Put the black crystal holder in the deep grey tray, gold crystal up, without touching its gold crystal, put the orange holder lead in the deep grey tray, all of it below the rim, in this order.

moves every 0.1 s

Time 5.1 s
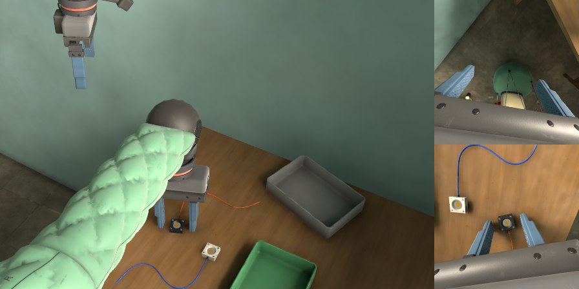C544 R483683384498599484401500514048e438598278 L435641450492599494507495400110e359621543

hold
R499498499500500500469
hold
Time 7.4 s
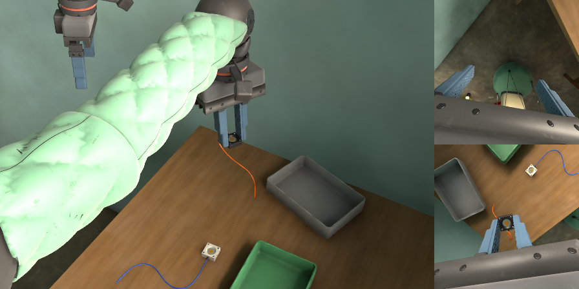C544 R510642402508599486414500450024e446575298 L435641450492599494507495400110e359621543

R530477516501481499500
R530485512501481499500
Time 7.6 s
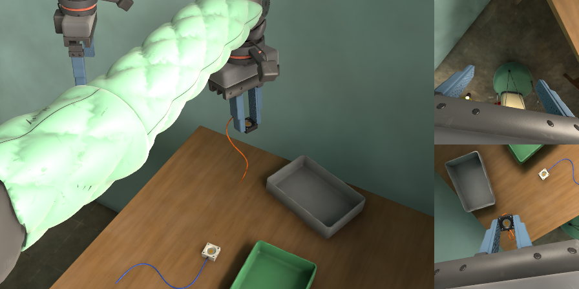C544 R516638406510599488422500438024e447572303 L435641450492599494507495400110e359621543

R529492507500481500500
R528502503500481499500
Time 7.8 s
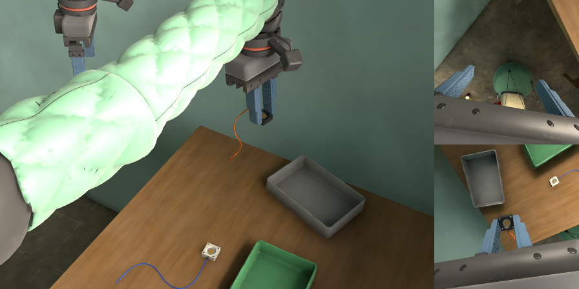C544 R521636408511599489428500430024e447571307 L435641450492599494507495400110e359621543

R529510499500481499500
R529520494500481499500
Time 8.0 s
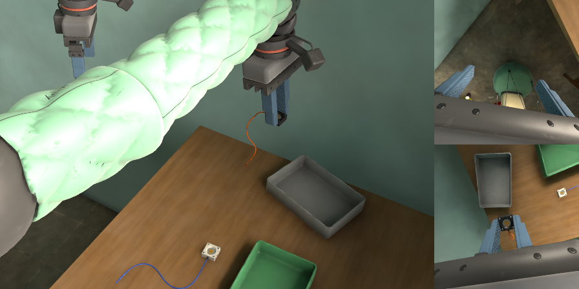C544 R529638408513599491442500419024e448572310 L435641450492599494508495400110e359621543

R528527489500481500500
R528532485500481499500
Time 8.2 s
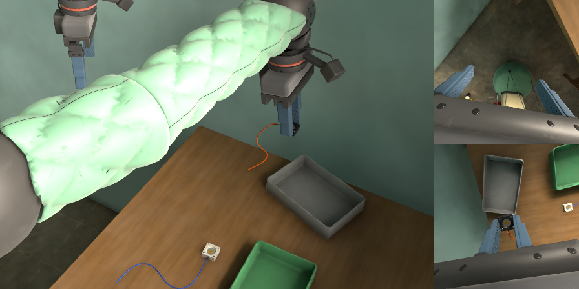C544 R534642407514599492451500413024e447574312 L435641450492599494507495400110e359621543

R527534485501481499500
R526536485500480499500
